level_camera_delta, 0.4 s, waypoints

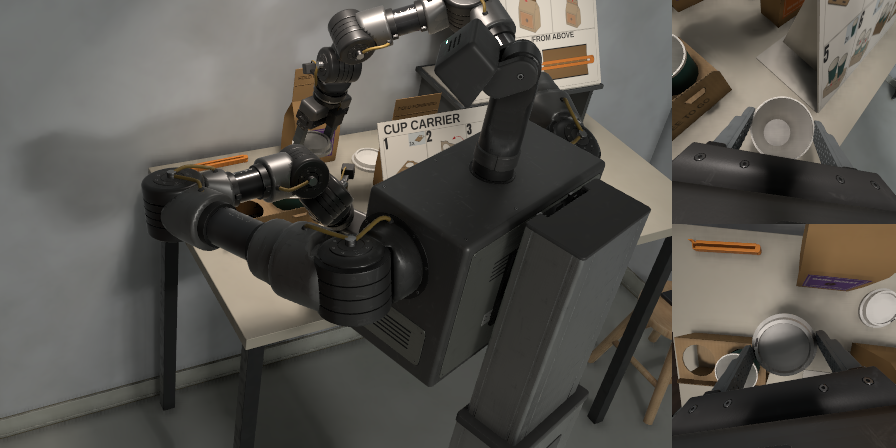R 79 1047 1661, -15 98 15, 69 0 72, 86. L 168 1100 1419, 33 76 55, 86 0 -51, 78. Base. Camera 1191, 7 60 79, 99 -12 0

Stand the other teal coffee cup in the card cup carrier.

R500500500500500500487 L446438493500482500498
